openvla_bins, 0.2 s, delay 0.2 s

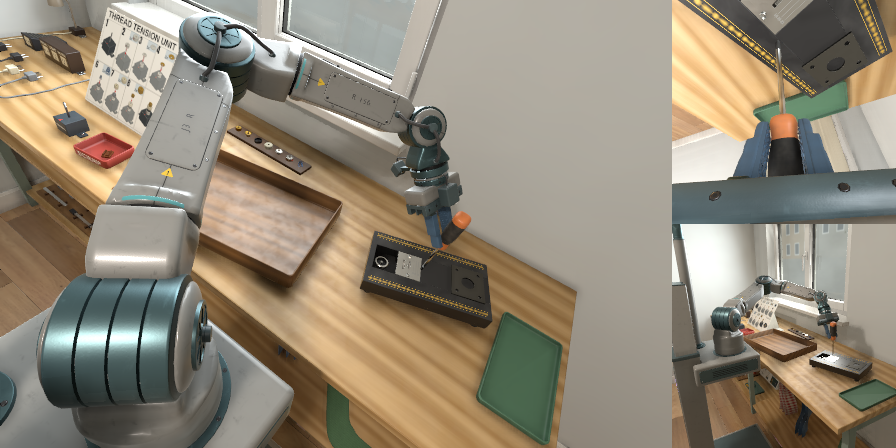R 214 27 691, 28 90 34, 77 -42 49, 26. Base. Camera 662, 18 -70 -69

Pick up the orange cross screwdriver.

144 143 122 148 138 143 0 128 128 128
